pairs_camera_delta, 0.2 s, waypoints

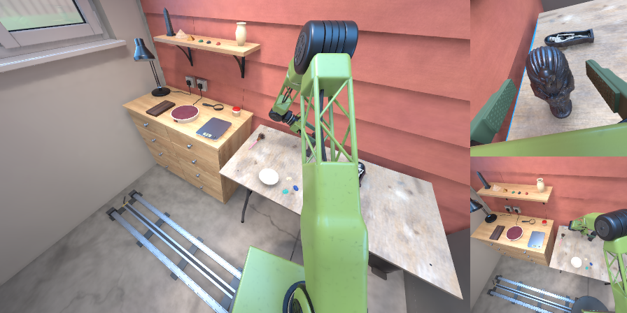R 451 -128 905, 84 53 5, -39 67 -63, 104. Base. Camera 1488, 0 -68 -73

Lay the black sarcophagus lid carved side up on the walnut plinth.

position x=+3 y=+6 z=+5 rotation rx=-0.5 ry=+0.4 rz=-0.3 grip=-12 | base forward=+0 left=+0 turn_left=+0.0
